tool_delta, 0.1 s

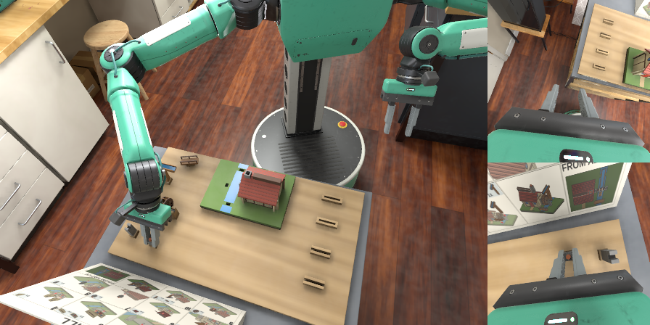R -325 806 318, -14 90 -41, -94 0 34, 15. L 333 662 533, -13 85 -52, -97 0 23, 40. Camera 848, -8 82 57, 100 9 0

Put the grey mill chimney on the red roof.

R503500494500500500485 L500500500500500500500
